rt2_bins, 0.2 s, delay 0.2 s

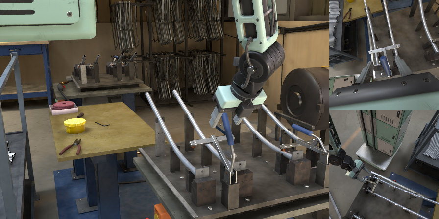R 658 304 895, -6 64 -77, 100 8 0, 60. Camera 292 -483 1158, 24 94 -26, 97 -26 -2

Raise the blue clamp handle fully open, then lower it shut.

0 128 128 127 128 129 128 208
